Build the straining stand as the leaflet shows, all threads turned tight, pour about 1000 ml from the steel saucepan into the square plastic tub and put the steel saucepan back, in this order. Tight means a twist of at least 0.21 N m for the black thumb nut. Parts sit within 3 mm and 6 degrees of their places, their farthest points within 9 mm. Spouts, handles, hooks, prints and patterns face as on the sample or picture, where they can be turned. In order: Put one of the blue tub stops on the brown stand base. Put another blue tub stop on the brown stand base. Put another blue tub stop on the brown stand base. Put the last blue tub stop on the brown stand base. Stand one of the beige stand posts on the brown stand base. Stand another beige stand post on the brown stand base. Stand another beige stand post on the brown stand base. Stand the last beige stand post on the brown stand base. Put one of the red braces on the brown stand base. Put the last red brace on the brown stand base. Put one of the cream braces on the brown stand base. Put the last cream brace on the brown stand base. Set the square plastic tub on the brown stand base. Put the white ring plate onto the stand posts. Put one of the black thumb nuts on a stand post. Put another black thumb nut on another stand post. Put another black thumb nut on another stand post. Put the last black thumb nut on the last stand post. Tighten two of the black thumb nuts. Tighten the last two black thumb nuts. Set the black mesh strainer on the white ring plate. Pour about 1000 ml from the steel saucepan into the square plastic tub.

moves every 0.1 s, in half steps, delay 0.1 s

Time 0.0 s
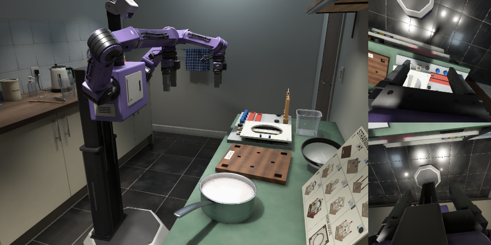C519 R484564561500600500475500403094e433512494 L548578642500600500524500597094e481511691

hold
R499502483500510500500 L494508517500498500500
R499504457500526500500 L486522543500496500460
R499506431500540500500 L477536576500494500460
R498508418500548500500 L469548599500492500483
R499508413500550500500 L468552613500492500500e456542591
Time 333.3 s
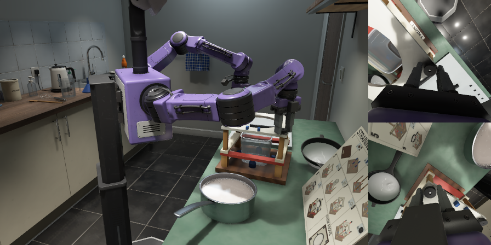C519 R590592491500600500406500465038e534550431 L564592563500600500473500596038e496517609

hold
hold
R500500500500524500500 L499500502500524500500
R500500500500566500500 L499500502500566500500e512524522
R500500500500608500500 L499502502500606500500
R500502500500630500500 L499502502500630500500
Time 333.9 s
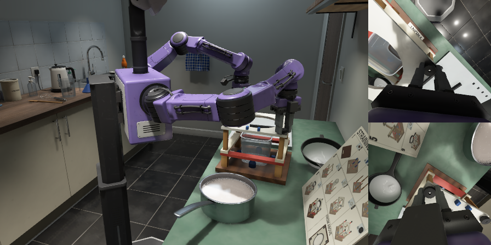C519 R590592491500600500403500476029e534550431 L564592563500600500485500599027e497518610

R500502500500638500500 L500502500500638500500e521546535
R500502500500638500500e501516498 L500502500500640500500
R500502500500640500500 L500502500500640500500
R500502500501640498500 L500502500500640500500
R500502500501640498500 L500502500500640500500e517552525
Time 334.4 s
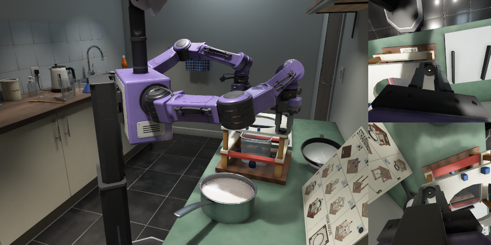C519 R590592491499600500424500565029e534552431 L564592563500600500572500570027e500527617

R500502500501640498500 L500502500500640500500
R500502500500638500500 L500502500500640500500
R499502502500640500500e502518501 L500502500500640500500e512552518
R499502502500640500500 L500502500498640499500
R499502502500640500500 L500502500498640499500
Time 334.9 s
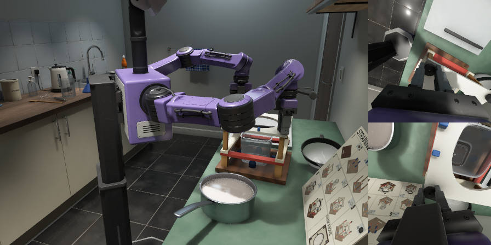C519 R590592491500600500512500599029e534555431 L564592563500600500598500478027e503536621

R500502500500638500500 L500502500498640499500e512554510
R500502500500638500500 L500502500500640500500
R500502500500640500500 L500502500500640500500e511558505
R500502500500640500500 L500502500498640499500
R500502500500640500500 L500502500498642499500e508554503
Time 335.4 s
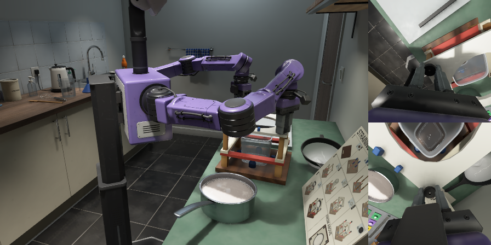C519 R590592491500600500589500545029e535557431 L564592563500600501535501406027e506547623

R500502500500640500500 L500502500498642499500e508554498
R500502500500640500500 L500502500500640500500
R500502500500640500500e504522505 L500502500499640502500e508558491
R500502500498640499500 L500502500499640502500
R500502500498638499500 L500502500499640502500
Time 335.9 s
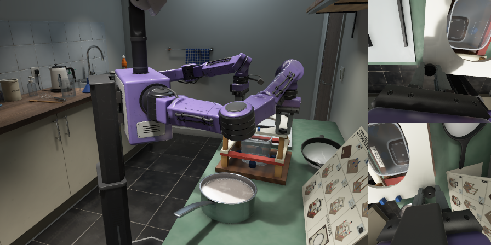C519 R590592491500600500587500450029e535560432 L564592563500600501441501420027e508557622

R502502501498616499500 L500502500499616502500
R502502501500574500500 L500502500500574500500
hold
hold
hold
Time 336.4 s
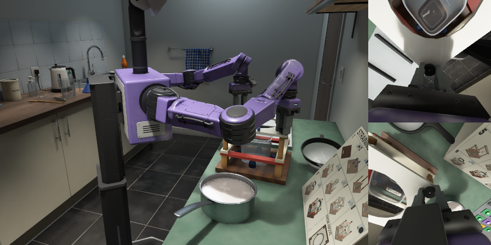C519 R590592491500600500533500405029e536563433 L564592563500600500402500478027e508564620

hold
R500502500498500499510 L500502500499500502511
R500502500498500499509
hold
hold
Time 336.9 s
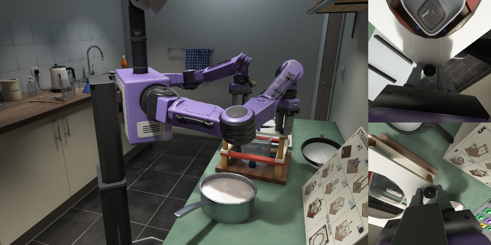C519 R590593491500600499532499405038e536563433 L564593563500600500402500479038e508564620

R500498500500476500500 L499498502500476500500e498500503
R500496500500434500500 L497498501501434498500
R500496500500392500500 L500498500501394498500
R500498500500370500500 L500498500500370500500e493456515
R499498502500362500500 L500498500500362500500
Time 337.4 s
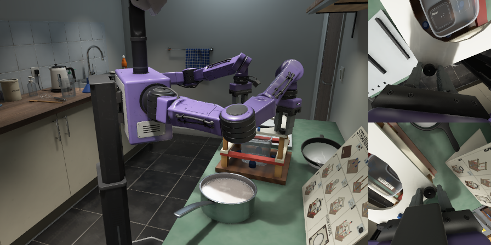C519 R590592491500600499564499423038e536562432 L564593563500600500417500445038e508562621

R499500502500362500500 L500498500500360500500
R500498500500360500500 L500498500500360500500e493448507
R500500500500360500500e494486494 L499498502498360499500
R500498500500360500500 L497500501498360499500
R500500500500360500500 L499500502500360500500e489450502
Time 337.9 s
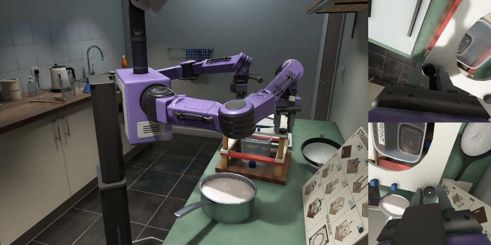C519 R590592491500600500599500511038e535559431 L564592563500600500500500400038e507551623

R500498500500362500500 L500500500500360500500
R500500500500362500500 L500498500500360500500e489450495
R500500500500362500500 L500498500500360500500
R498500499500360500500 L500498500500360500500e489456491
R499498502500360500500 L500500500500360500500
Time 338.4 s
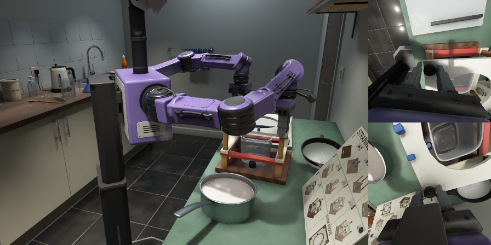C519 R590592491500600500546500589038e535556431 L564592563500600500584500446038e504541623

R499500502500360500500 L500500500500360500500
R499500502500360500500 L500500500500360500500e486452481
R500500500500362500500 L500498500500360500500
R498500499500362500500 L500498500500360500500e485456479
R500500500500362500500e498494499 L500498500500360500500
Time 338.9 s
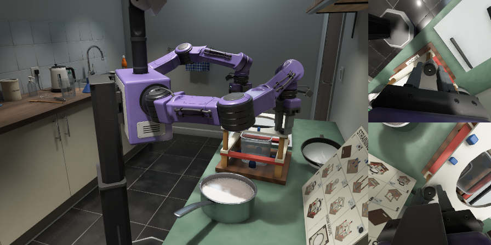C519 R590592491500600500451500587038e534553431 L564592563500600500591500541038e502531619

R500498500500360500500 L499500502500360500500
R500500500500360500500 L499500502500360500500
R500498500500360500500 L499500502500360500500e481458466
R500500500500360500500 L500498500500360500500
R500500500500384500500 L500500500498384499500
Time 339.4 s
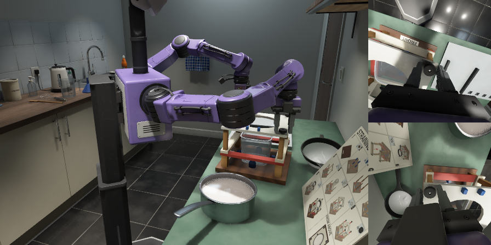C519 R590592491500600500401500517038e534551431 L564592563500600500525500597038e498521613

R500500500500426500500 L500498500500426500500
hold
hold
hold
hold
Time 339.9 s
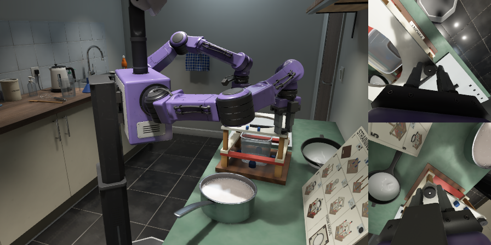C519 R590592491500600500406500465038e533550431 L564592563500600500473500596038e496517608

R500500500500500500462 L500500500500502500462
hold
hold
hold
R500500500500524500500 L500502500500524500500
R500500500500566500500 L500502500500566500500e510522525
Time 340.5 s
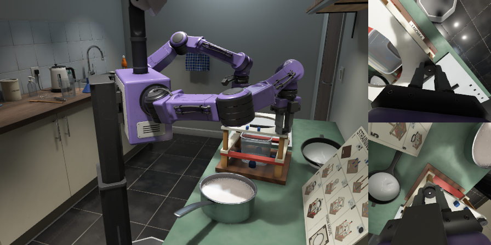C519 R590592491500600500406500465029e534550431 L564592563500600500474500596028e496517608

R500500500500606500500 L500502500500606500500
R500502500500630500500 L500502500500630500500
R500502500500638500500e503516499 L500504500499638502500e519548541
R500502500500640500500 L500504500500640500500
R500502500500640500500 L500504500499642502500
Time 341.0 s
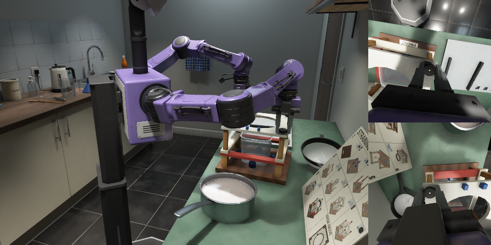C519 R590592491500600500405500530029e534551431 L564592563500600501538499592027e499522614

R500502500500640500500 L500502500499642502500e517550530
R500502500500640500500 L500502500499642502500
R500502500500640500500 L500502500499640502500e514554526
R500502500501638498500 L500502500500640500500
R500502500501638498500 L500502500500640500500e514556519
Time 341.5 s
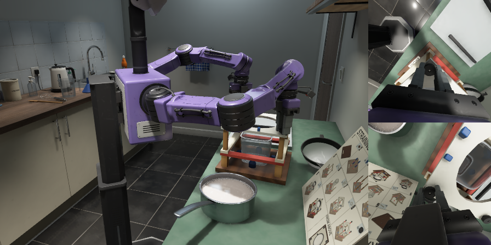C519 R590592491500600500483500598029e534554431 L564592563500600500600500508027e502532620

R500502500501638498500 L500502500500642500500
R500502500500640500500 L500502500500642500500
R500502500500640500500e503518502 L500502500500640500500e513554509
R500502500500640500500 L500502500500640500500
R500502500500640500500 L500502500500640500500
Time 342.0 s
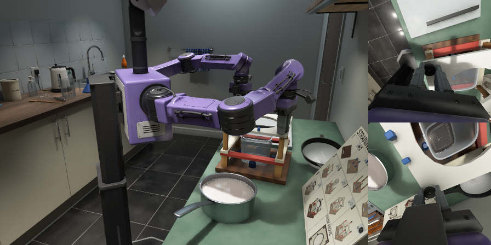C519 R590593491500600500572500569029e535556431 L564592563500600500561500421027e505542623

R500502500500640500500 L500502500500640500500e512556500
R500502500500640500500 L500502500500640500500
R500502500500640500500 L500502500500640500500
R500502500500640500500e504520500 L500502500500640500500e506554494
R500502500500638500500 L500502500500640500500
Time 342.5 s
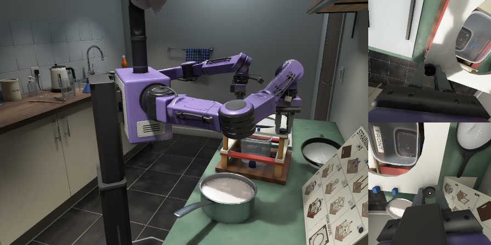C519 R590593491500600500597500477029e535559431 L564592563500600500467500406027e507553623

R500502500500638500500 L500502500500640500500e508556488
R500502500498638499500 L500502500500642500500
R500502500498616499500 L500502500500618500500
R500502500500574500500 L500502500500576500500
R500502500500534500500
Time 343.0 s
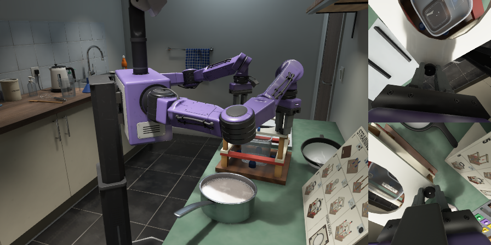C519 R590593491500600500546500411029e536563432 L564592563500600500406500465027e508563621

hold
hold
hold
R500502500498500499510 L500502500500498500511
R500502500498500499509
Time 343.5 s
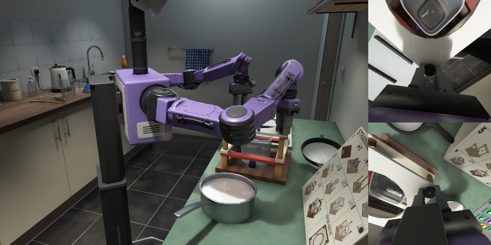C519 R590593491500600500532500405029e536563432 L564592563500600500402500480027e508564620

hold
R500500500500498500500
R500498500500492500500 L499500502500494500500
R500498500500454500500 L499498502500456500500e501490503
R500498500500414500500 L499498502500414500500
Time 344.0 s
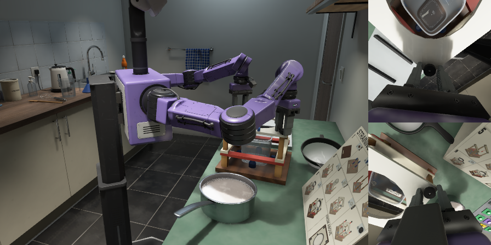C519 R590593491500600500534500406038e536563432 L564593563500600500403500478038e508564620

R500498500500378500500 L500498500500378500500e494460513
R499496502500366500500 L500498500500364500500
R499498502500362500500 L498498499500360500500e494452510
R499500502500360500500 L498500499500360500500
R500500500500360500500 L500500500500360500500
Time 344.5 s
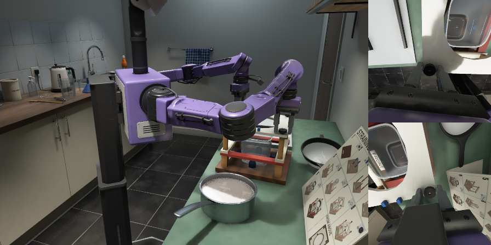C519 R590593491500600500593500462038e535560432 L564593563500600500453500412038e507556622

R500500500500360500500 L502500501500360500500e491448503
R500500500500362500500 L502498501500360500500
R500500500500362500500 L499498502500360500500e490456501
R500498500500362500500 L499498502500360500500
R500498500500360500500e498492499 L498500499500360500500e489454495
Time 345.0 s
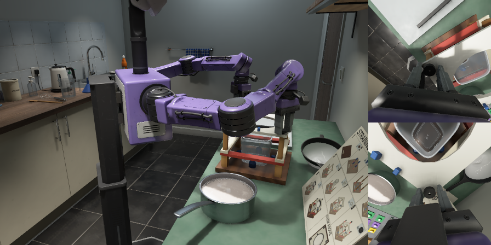C519 R590593491500600500582500557038e535557431 L564592563500600500548500412038e505546623

R500498500500360500500 L500500500500360500500
R500500500500360500500 L498500499500360500500e489452488
R500500500500360500500 L500500500500360500500
R497500501500360500500 L500500500500360500500e486454484
R500500500500360500500 L499498502500360500500
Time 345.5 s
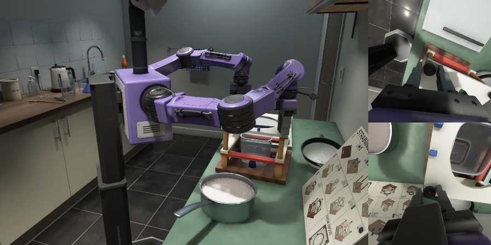C519 R590593491500600500498500600038e535555431 L564593563500600500600500492038e503536621

R498500499500362500500 L499498502500360500500e487454480
R500498500500362500500 L500498500500360500500
R500500500501362498500 L500500500500360500500e487458472
R499500502502360501500 L500500500500360500500
R500500500500360500500 L500500500500360500500
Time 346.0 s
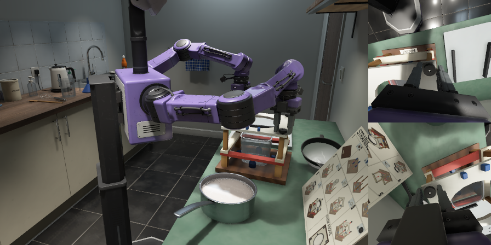C519 R590593491500600500416500554038e534552431 L564593563500600500561500580038e500526616

R500498500500360500500e500494500 L500498500500360500500e482458465
R500498500500368500500 L500498500500368500500
R500500500500404500500 L499498502500404500500
hold
R500500500500482500500
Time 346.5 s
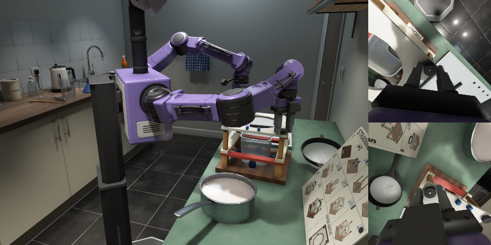C519 R590593491500600500405500469038e534550431 L564592563500600500477500597038e497518609

L500500500
hold
R500500500500500500462 L500500500500500500462
hold
hold
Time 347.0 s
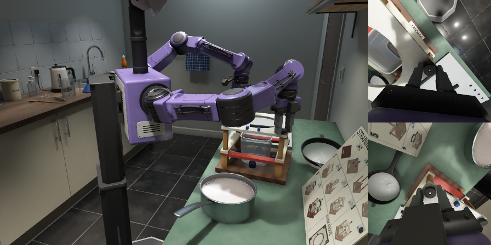C519 R590593491500600500406500465029e534550431 L564592563500600500473500596028e496517609

hold
R500500500500508500500 L500500500500508500500
R498500499500544500500 L500502500500544500500
R500500500500586500500 L500502500500588500500e512528529
R500502500500620500500 L500502500500622500500
R499502502500634500500 L500502500500636500500
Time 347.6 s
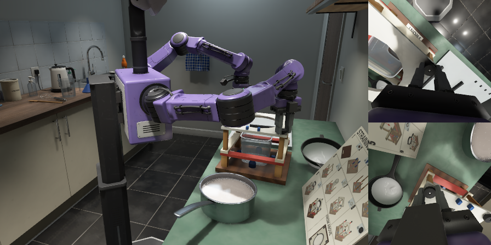C519 R590593491500600500401500483029e534550431 L564592563500600500492500600027e497518610

R499502502500638500500 L500502500500638500500e518548538
R500502500500638500500 L500502500500638500500
R500502500500638500500 L500502500499640502500
R500502500500640500500e503518499 L500502500499640502500e516550527
R500502500500640500500 L500502500500640500500
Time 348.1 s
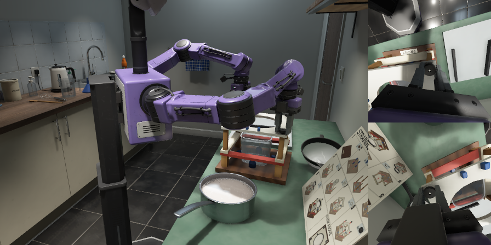C519 R590593491500600500430500571029e534552431 L564592563500600500578500563027e501527617

R500502500500640500500 L500502500500640500500e515554524
R500502500501638498500 L500502500500640500500
R500502500501638498500 L500502500500640500500
R500502500500638500500 L500502500499640502500e513554513
R500502500500638500500 L500502500500640500500
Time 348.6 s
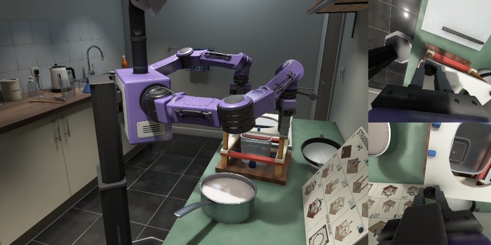C519 R590593491500600500520500598029e534555431 L564593563500600500595500470027e503537621

R500502500500638500500 L500502500500640500500e512558510
R500502500500640500500 L500502500500640500500
R500502500500640500500e503518502 L500502500500640500500e509552504
R500502500500640500500 L500502500500640500500
R500502500500640500500 L500502500500640500500e508552498
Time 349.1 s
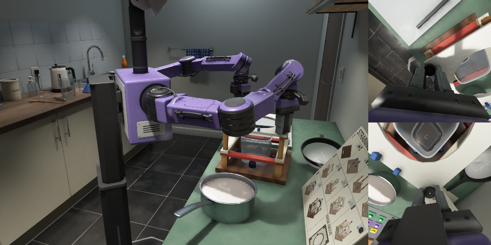C519 R590593491500600500592500538029e535557431 L564593563500600500527500404027e506547623

R500502500500640500500 L500502500500640500500
R500502500500640500500 L500502500500642500500e511556490
R500502500500634500500e504514500 L500502500500636500500
R500502500500598500500 L500502500500600500500
R500502500500556500500 L500502500500558500500
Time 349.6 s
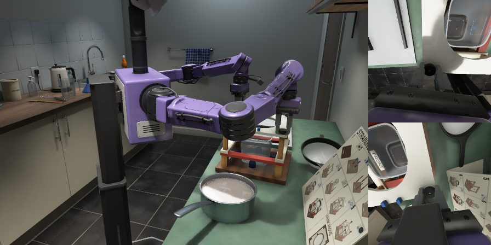C519 R590593491500600500584500445027e536560432 L564593563500600500436500423029e508558622

hold
L500502500
hold
hold
R502500501500504500514 L500502500500502500513
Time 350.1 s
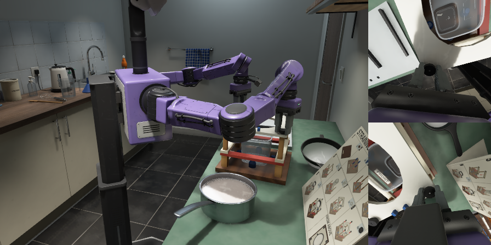C519 R590593491500600500569500428029e536561432 L564593563500600500420500441029e508560621

hold
hold
hold
R498482499 L497484501
R498452499 L497456501
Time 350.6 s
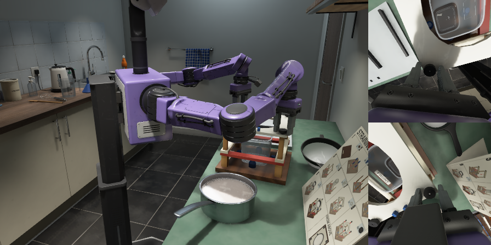C519 R590593491500600500568500426043e536561432 L564593563500600500419500441042e508561621

R488428497500494500500 L498436511500492500500
R468420491500486500500 L494434527500482500500
R438426482500474500500 L490450546500468500500
R411434472500464500500 L487472558500460500500
R400442467500458500500 L485486564499454502508e475486550
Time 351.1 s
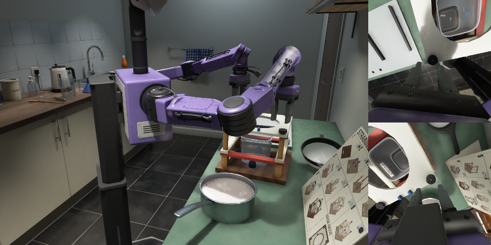C519 R585580489500600500574500432043e535556431 L563582568500600500426500433042e506552624

R403450466500458500500 L486496567499452502500
R426464474500468500500 L484498568500450500500
R455480485 L486498570500450500500
R482492495499492502500 L488498571500452500500
L488498571498452499500
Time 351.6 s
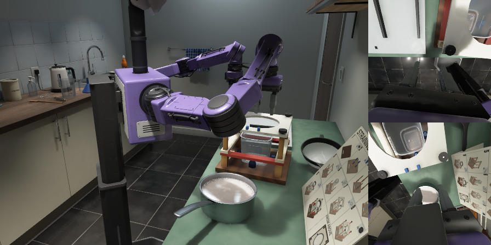C519 R569571484501600500587499451043e525553422 L560581581501600500453500412050e500549634

L486498570498452499500
L486498570500450500500
L484498568499450502500e462494540
R498500499 L484496568499452502500
L484498568499452502500
